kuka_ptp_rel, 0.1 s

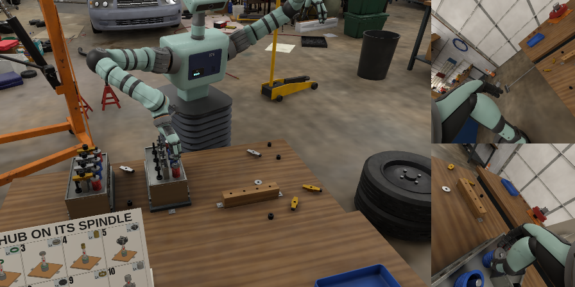R joints 95 98 -101 111 -123 46 -140, 516 -405 161, 0 0 -100, 100 -7 0, 24, tips 12 21 104, 18 56 105, 3 59 105. L joints 127 88 -66 92 142 -124 79, 458 316 536, 0 0 -100, -100 0 0, 81, tips 13 10 103, 18 -89 104, 3 -90 105. Torso joints 216. Base. Camera 1416 -851 834, -69 48 -53, 57 82 -1

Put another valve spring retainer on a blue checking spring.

R: PTP_REL {A1 0.32, A2 0.26, A3 0.20, A4 0.08, A5 0.46, A6 0.46, A7 -0.66}
R: GRIP(30.4)
R: SET_thumb({thumb_x 0.0, thumb_y -1.2, thumb_z 0.0})
R: SET_index({index_x 0.0, index_y 1.2, index_z -0.1})
R: SET_middle({middle_x 0.0, middle_y 1.3, middle_z 0.0})
